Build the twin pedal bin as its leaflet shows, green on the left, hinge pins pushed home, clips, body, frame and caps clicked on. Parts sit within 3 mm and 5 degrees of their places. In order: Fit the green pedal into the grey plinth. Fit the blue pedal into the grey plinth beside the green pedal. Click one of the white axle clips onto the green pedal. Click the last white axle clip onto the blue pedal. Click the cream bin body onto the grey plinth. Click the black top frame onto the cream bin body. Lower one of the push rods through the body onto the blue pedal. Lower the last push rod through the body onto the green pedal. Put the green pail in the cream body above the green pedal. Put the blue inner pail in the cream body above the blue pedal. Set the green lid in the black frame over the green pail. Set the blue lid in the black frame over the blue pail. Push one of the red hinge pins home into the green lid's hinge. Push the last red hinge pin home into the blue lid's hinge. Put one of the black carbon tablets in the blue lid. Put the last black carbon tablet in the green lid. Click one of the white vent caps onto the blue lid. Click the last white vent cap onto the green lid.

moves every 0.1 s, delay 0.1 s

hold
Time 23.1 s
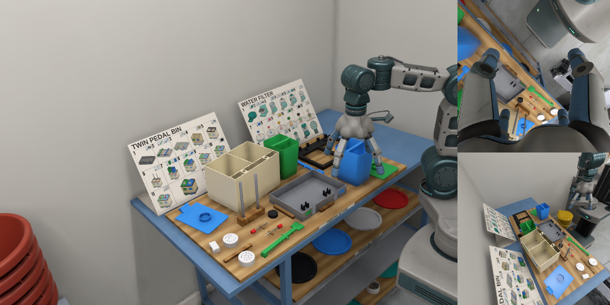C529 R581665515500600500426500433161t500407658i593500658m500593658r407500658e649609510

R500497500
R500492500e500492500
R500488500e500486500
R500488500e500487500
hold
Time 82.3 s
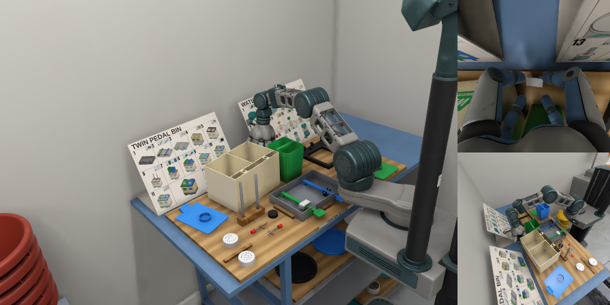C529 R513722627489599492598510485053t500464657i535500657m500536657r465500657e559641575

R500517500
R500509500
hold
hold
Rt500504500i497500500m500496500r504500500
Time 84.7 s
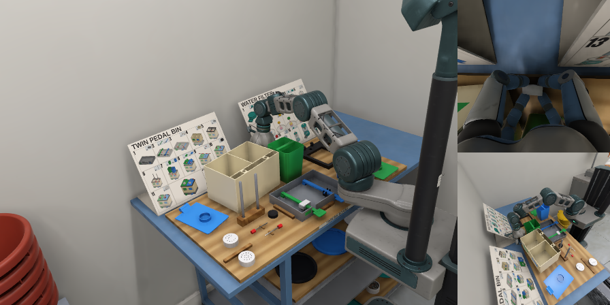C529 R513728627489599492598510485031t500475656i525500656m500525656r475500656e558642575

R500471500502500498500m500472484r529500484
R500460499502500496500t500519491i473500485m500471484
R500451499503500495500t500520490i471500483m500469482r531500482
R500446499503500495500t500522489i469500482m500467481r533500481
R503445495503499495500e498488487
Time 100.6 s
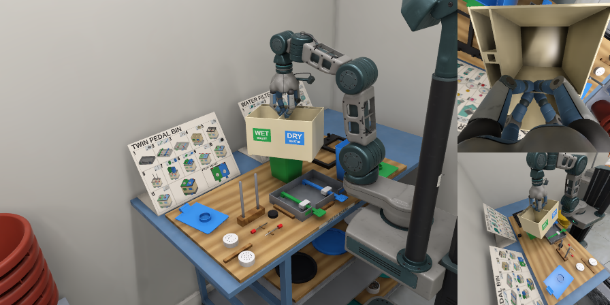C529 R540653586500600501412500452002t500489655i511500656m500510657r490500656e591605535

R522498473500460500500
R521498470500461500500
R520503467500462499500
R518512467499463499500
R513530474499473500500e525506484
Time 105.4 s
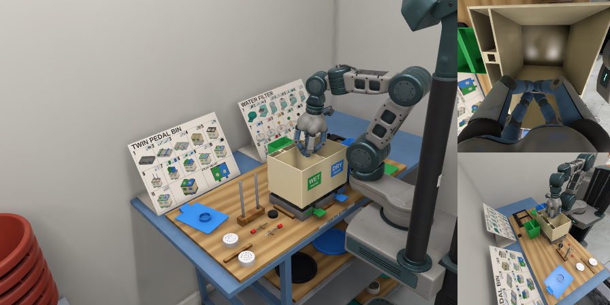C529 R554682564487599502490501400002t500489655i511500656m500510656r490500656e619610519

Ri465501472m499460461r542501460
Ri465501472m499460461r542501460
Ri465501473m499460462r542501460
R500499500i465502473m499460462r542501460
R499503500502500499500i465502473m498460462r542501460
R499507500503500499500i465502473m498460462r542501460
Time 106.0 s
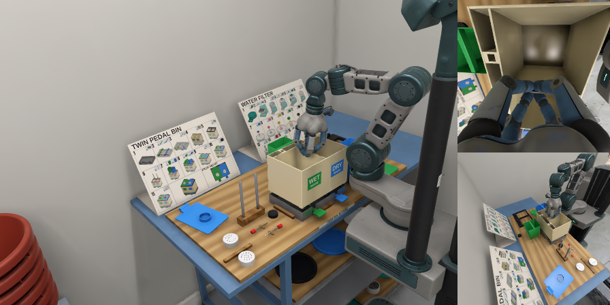C529 R554682564487599502490501400002t500489655i511500656m500510656r490500656e619610519

R499509499i465502473m498460462r542501460
R501508500i465502473m498460462r543501460
R501504500i465502473m498460462r543501460
Ri465502473m498459461r543501459
Ri465502473m498459461r543501459
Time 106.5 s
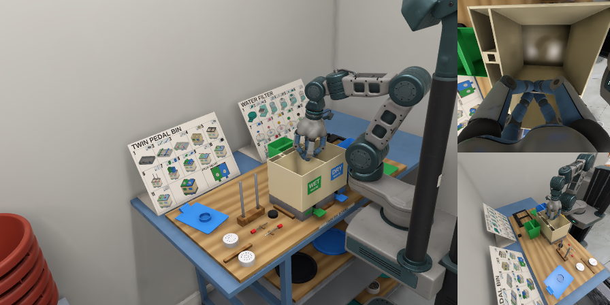C529 R554687564488599505490504401002t500489655i511500656m500510656r490500656e619610519

R500499500t499518490i465502473m498459461r543502459
Rt499518490i465502473m498459461r543502459
R500501500t499518490i465502473m498459461r543502459
R500503500i465502473m498459461r543502459
R500506500i465502473m498459461r543502459
R500508500i465502474m498459461r543502459
R500511500t499517490i465502474m498459461r543502459
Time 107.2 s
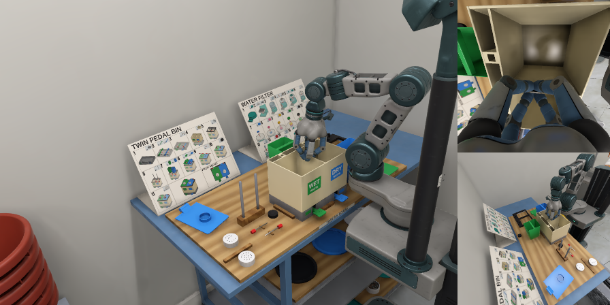C529 R554687564487599505490504401002t500489655i511500656m500510656r490500656e619610519

R500513500t500524483i462500468m500463467r539500467
R500515500
R499517500
R499518500
hold
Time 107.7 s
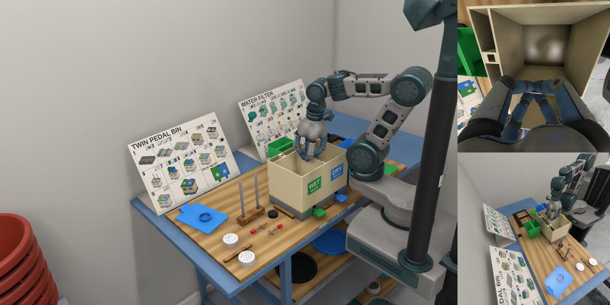C529 R554687564486599506490505401002t500490654i510500655m500510656r490500656e619610519

R499516500
R499512500
R499508500
R499503500
R499499500
R499496500
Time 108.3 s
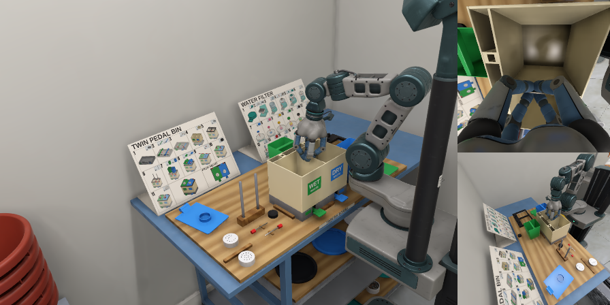C529 R554687564488599505490504401002t500490654i510500656m500510656r490500656e619611519

R500494500
hold
hold
hold
hold
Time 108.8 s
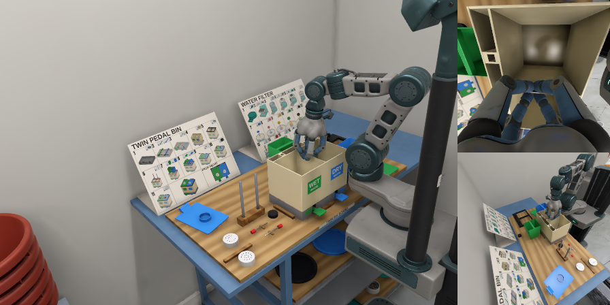C529 R554686564488599505490504401002t500489654i510500656m500510656r490500656e619611519

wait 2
R500500500
R500503500t500518489i470500478m500470478r531500477
Rt500506497i489500494m500489494r512500494
Rt500499500i501500500m500501500r499500500
R499500500t500497500i503500500m500503500r497500500
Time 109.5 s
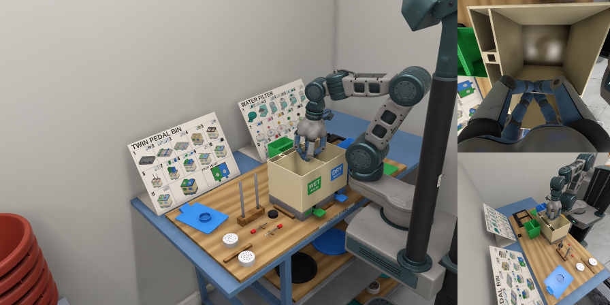C529 R554687564488599505490504401004t500489655i511500656m500511657r489500657e619610519

Rt500496499i504500499m500504499r496500499
Rm500503499r497500499
hold
Rt500498500i502500500
hold
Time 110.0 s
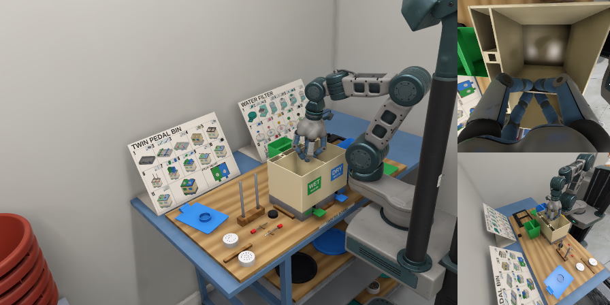C529 R554687564488599505490504401013t500484654i516500656m500516656r485500656e619610519

hold
Rt500501500i499500500
Ri499500500
Rt500502500
Rt500502500
R500493500500500499500
R501479500t500502500
R503471507499504499500
R509473519498510499500t500500501i501500500m500502500r497500500
R514483530497515499500t500486502i513500501m500514501r485500501
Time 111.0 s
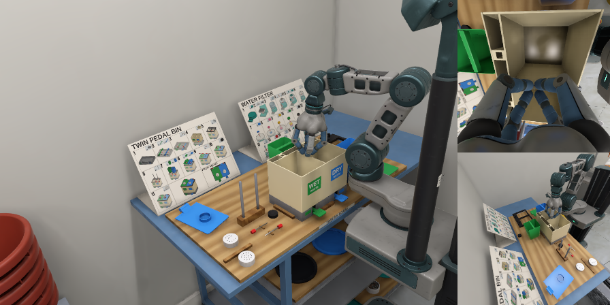C529 R554680565489599505489504401011t500486655i516500656m500516656r485500656e619610519

R517492536497518499500t500485502i514500501m500514501
R518498538498519500500t500486501i513500501m500512501r488500501
R518500538498520500500t500493501i507500501
R518500538498520499500
R518500538498520499500r499500500
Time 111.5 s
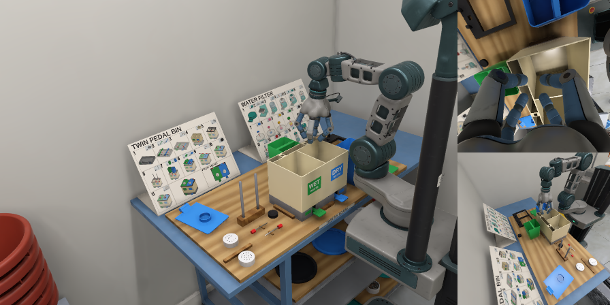C529 R562675583491600503458499409040t500470657i530500657m500529657r470500657e614607525

R518501537499519500500m500501500
R518501537499519500500
R518504537499519499500
R517509538499520499500
R517517538499520499500
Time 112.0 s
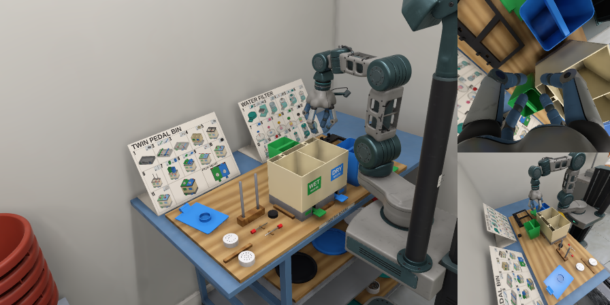C529 R572676605493600502427497431043t500469657i531500657m500531657r469500657e608605541

R518527538499520499500
R517535537499519499500
R517538537499519499500
R518538537500520499500
R517539537500520498500
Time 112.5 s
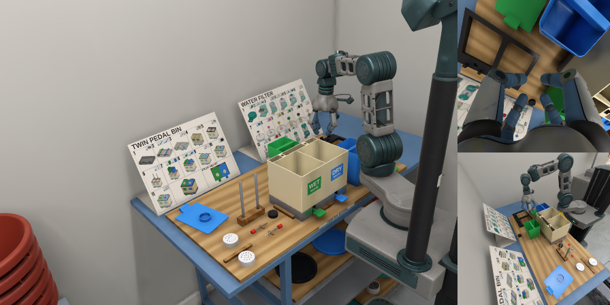C529 R580690622496600501409496458043t500469657i531500657m500531657r469500657e605607556

R517538538500519498500
R517538538500519499500
R517537536500519499500
R515535533500518499500
R512529528501515498500
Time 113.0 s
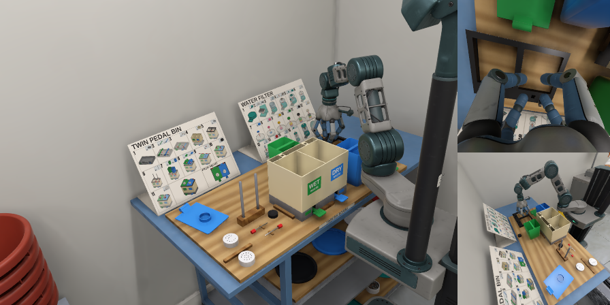C529 R590712644498600499400498495043t500469657i531500657m500531657r469500657e604619581

R510522522501511499500
R506513514501507499500
R502506506
hold
hold
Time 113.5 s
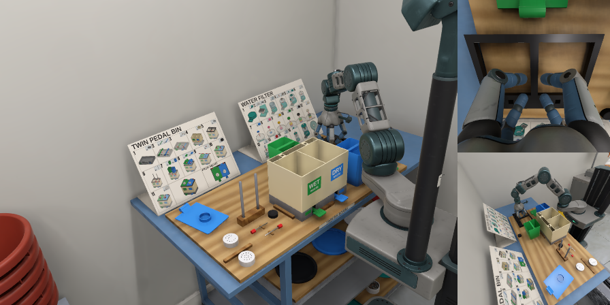C529 R594720652500600499401500510043t500469657i531500657m500531657r469500657e604624588

hold
hold
hold
hold
R500511500
R499521500500499501500
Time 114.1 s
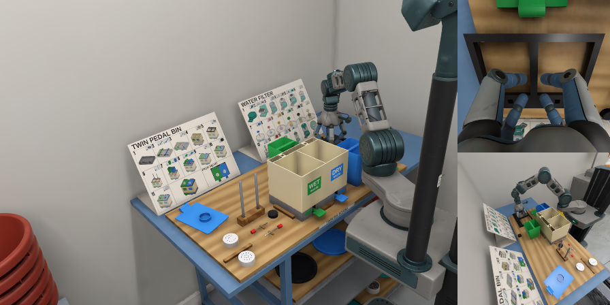C529 R593721652500600500400500510043t500469657i531500657m500531657r469500657e604624588

R499523501
R500516500500500500500
R500508500
hold
hold
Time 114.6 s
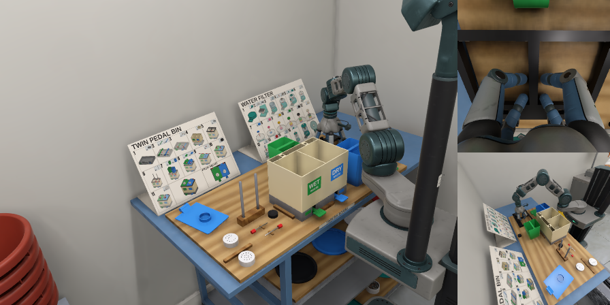C529 R593729652500600500400500509043t500469657i531500657m500531657r469500657e603627590

R500500500t500505500i495500500m500496500r505500500
hold
Rt500505500m500496500
Rt500505500i495500500m500495500r505500500
Rt500505500i495500500r505500500
Rt500505500m500496500r505500500
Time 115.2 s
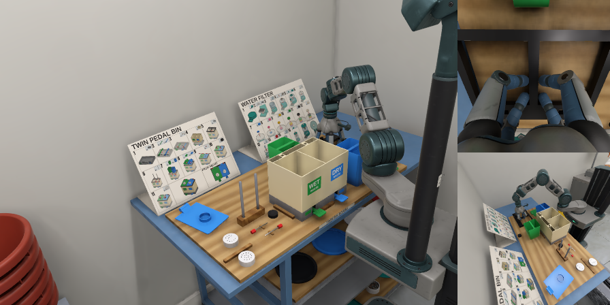C529 R593729652500600500400500509033t500475657i526500657m500527657r474500657e603627590

Rt500499500i501500500m500495500r500500499
Rt500505498i492500497m500493497r508500497
Rt500517492i475500487m500476488r525500487
Rt500527484i461500474m500464475r539500475
Rt500529482i459500470m500460471r541500470
Rt500526484i462500473m500464474r537500473
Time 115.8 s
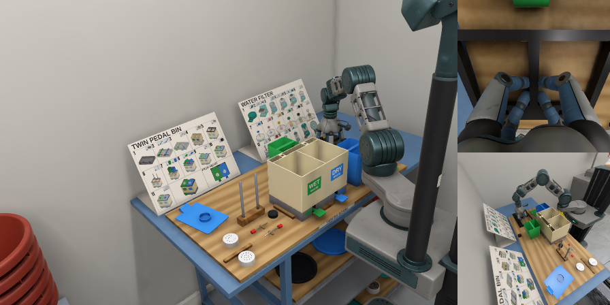C529 R593729652500600500400500509023t500480656i521500657m500521656r479500657e603627590

Rt500520489i470500481m500471482r530500481
Rt500519490i471500483m500472483r529500483
Ri471500482
hold
R500494499
R500484499
R498473496
R496463491
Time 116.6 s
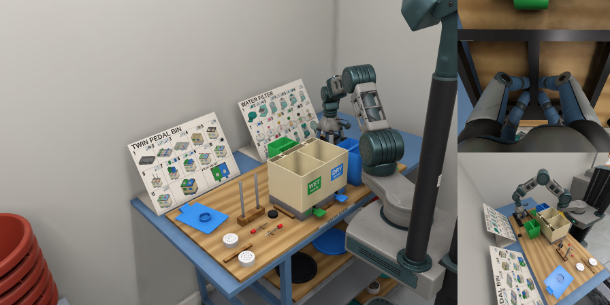C529 R593726652500600500400500509023t500480656i521500656m500521656r479500657e603626589

R493456486t500522487i467500478m500468479r533500478
R491451483t500524486i463500475m500465476r536500475
R490450481t500527483i460500471m500461472r540500471
R490450480
R491450480
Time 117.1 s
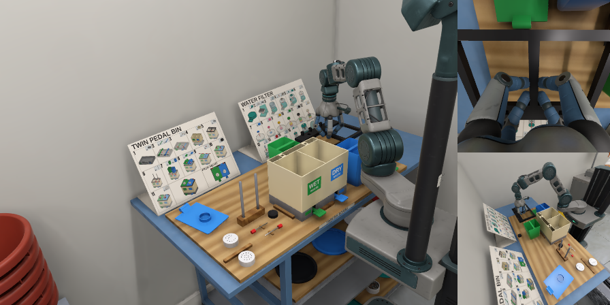C529 R590704645500600500400500509022t500480656i521500656m500521656r480500656e603616577

R491449480
R488452477
R486458472
R482471464
R478485457500501501500
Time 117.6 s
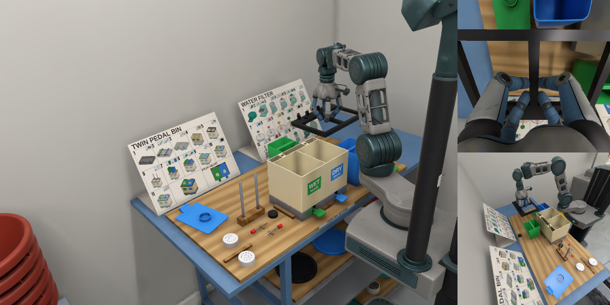C529 R584679633500600501400500509022t500480656i521500656m500521656r480500656e603609563

R476495452e494492458
R475499450
R475500450
R476500451
R476499451
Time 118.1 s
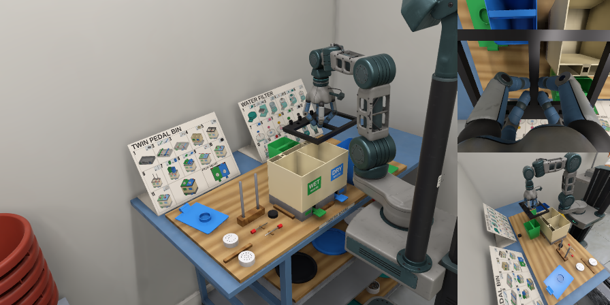C529 R571676606499600501401499510021t500481656i521500656m500521656r480500656e601605537

R475499451
R475500451t500525485m500461471
R475500451
R477500453
R479500456
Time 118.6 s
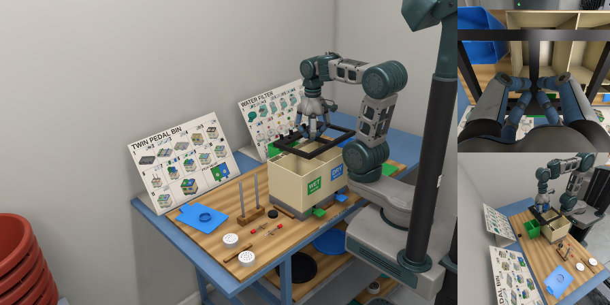C529 R559676580499600501401499510021t500481656i521500656m500520656r481500656e604607521

R483504465
R488509476
R493510487
hold
hold
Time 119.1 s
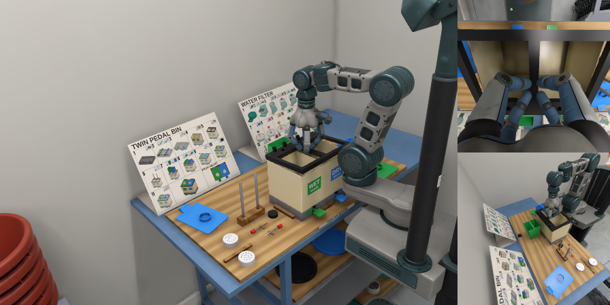C529 R552679566499600501401499510021t500481656i521500656m500520656r481500656e605608516

hold
hold
hold
hold
hold
R500501499502500502500i460499470m501462471
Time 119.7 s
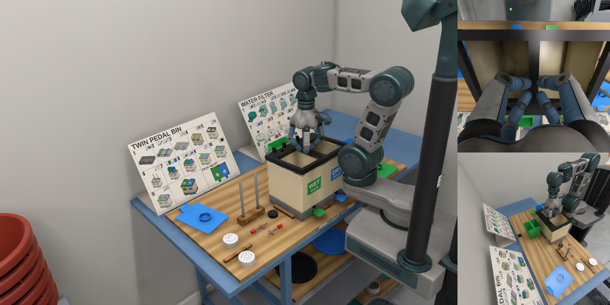C529 R553679567499600501401499510021t500481656i521500656m500520656r481500656e605608516

R500503499505501503500i460499470m501462471
R500504499i460499470m501462471
R500505500502500501500i460499470m501462471
Ri460499470m502462471
Ri460499470m502462471
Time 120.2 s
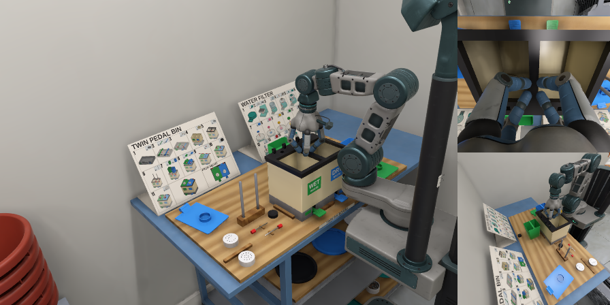C529 R552681567496600506401495511021t500481656i521500656m500520656r481500656e607609513

Ri460499470m502462471
Ri460499470m502462472r538499472
Ri460499470m502462472r538499472
R500502500t500524486i460499470m502462472r538499472
R500505500i460499470m502462472r538499472
R500507500i460499470m502462472r538499472
R500510500i460499470m502462472r538499472
R500513500i460499470m502462472r538499472
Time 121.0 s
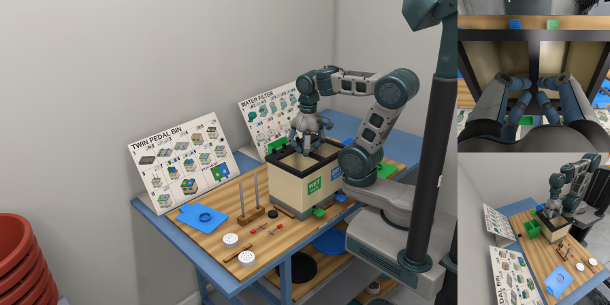C529 R552681566495600506401495511021t500481656i521500656m500520656r481500656e607609513

R500515500t500526484i460500471r538500471
R500516500
hold
R500513500
R500507500
R500502500
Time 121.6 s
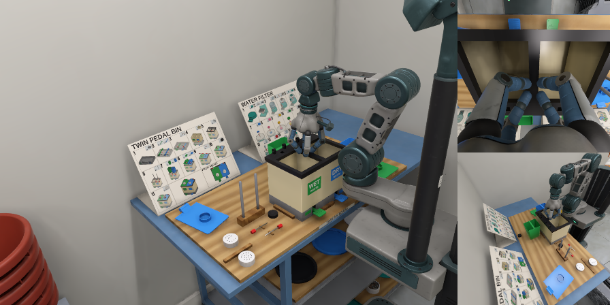C529 R552682566495600506401494510021t500481655i521500656m500520656r481500656e607609513

R500498500
R500495500
hold
hold
hold
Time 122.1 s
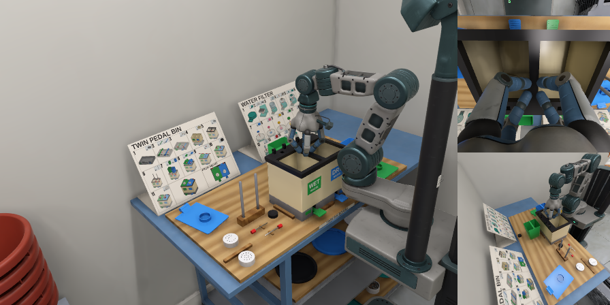C529 R552681566496600506401495511020t500481655i521500657m500520656r481500656e607609513

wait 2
R500499500
R500502500t500520489i468500480m500470481r529500481
Rt500507497i488500495m500489495r511500495
Rt500499500i501500500m500501500r499500500
R500501501t500497500i503500500m500503500r497500500
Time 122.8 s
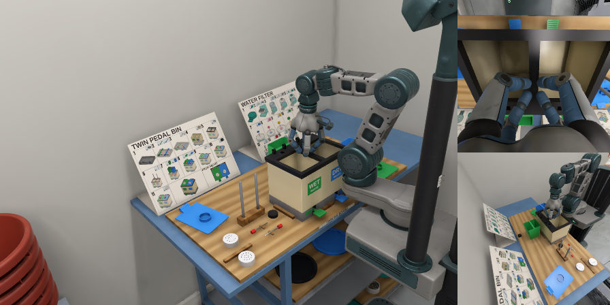C529 R552681566496600506401495510023t500479656i522500657m500521656r480500656e607609513

Rt500495500i505500500m500505500r495500500
Rt500493500i506500499m500507500r492500500
Rt500492501i506500500m500508501r490500501
Rt500495501m500507501
Rt500498501i501500500m500502501r497500501
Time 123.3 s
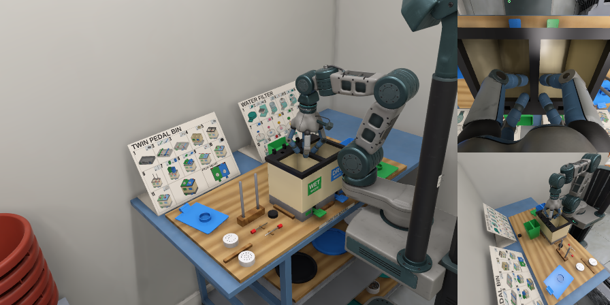C529 R552681566496600506401495511041t500470657i530500657m500530657r471500657e607609513

Rr500500501
hold
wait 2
R499487500498500498500
R495475498496500497500t500506500i495500500m500494500r506500500
R482474492496502497500t500512500i489500500m500489500r511500500
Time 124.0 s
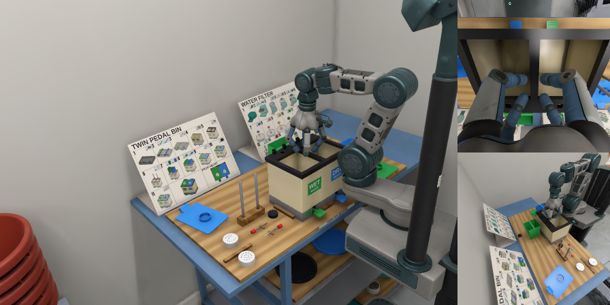C529 R552678566497600504401497511041t500470657i530500657m500530657r470500657e607609514

R468480486497504498500t500508500i492500501m500492500r508500500
R457487480498504499500t500507497i489500496m500488495r512500495
R453491478499505500500t500502500i497500500m500496500r503500500
R453495478500505500500t500508496i488500494m500488494r512500494
R452498477500505500500t500517491i476500486m500476486r524500486
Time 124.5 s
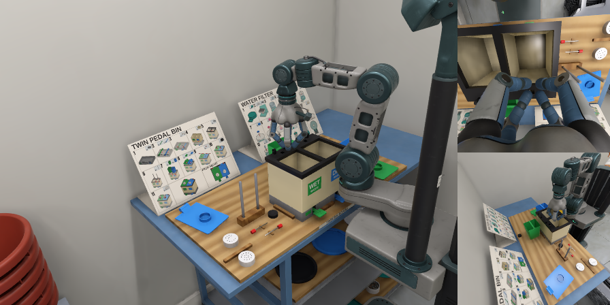C529 R531669556500600500402500519015t500482656i517500656m500516656r484500656e592605518

R453506478500505501500t500499501i501500502m500502502r498500502
R455513479500504501500t500502500i495500498m500494498r505500498
R461519481500504501500t500497502i502500501m500501501r499500501
R467521484500503501500t500496502i506500503m500506503r494500503
R476520489500502501500t500495503
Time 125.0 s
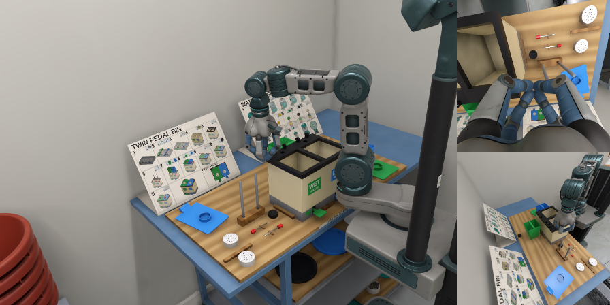C529 R511675546501600500403501526007t500486655i512500654m500512654r488500654e579605519

R484516493500502501500
R492510497
hold
R500500500
hold
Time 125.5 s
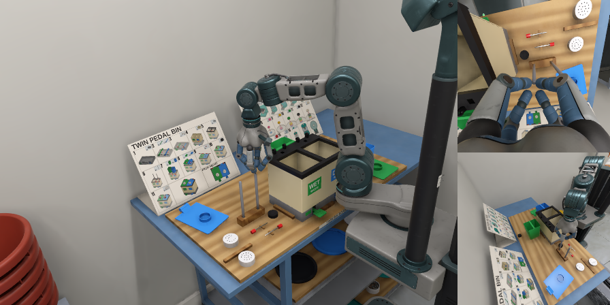C529 R505681543500600500404500528018t500482658i518500657m500518657r482500657e572606519

hold
hold
hold
R500510500
R500520500499500500500
R500522500
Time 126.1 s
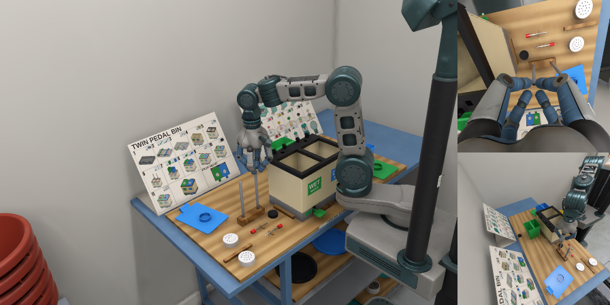C529 R505683543500600500404500528018t500482658i518500657m500518657r482500657e572606519

R500516501
R500509500
hold
hold
Rt500505500i496500500m500495500r505500500
hold
